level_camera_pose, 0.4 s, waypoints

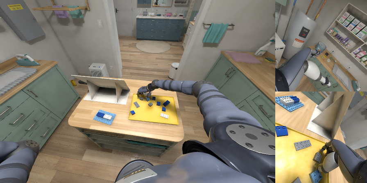R 38 670 543, -1 100 0, -91 -1 40, 29, tips 16 16 124, 15 77 126, 7 43 74, -10 40 66, -21 39 60. L -657 135 41, -66 29 69, 71 -4 70, 96, tips 15 12 123, 21 -106 124, 4 -106 125, -13 -107 122, -28 -104 102. Base. Head -23 47. Camera 704, 0 74 68, 100 0 0
R510668386499600500409499540029t500500500i500500500m500500500r500500500l500500500 L336534260434529569571496570096t500500500i500500500m500500500r500500500l500500500 B500500500 E500500

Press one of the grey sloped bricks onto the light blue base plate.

R509669386499600500409499541029i501500499
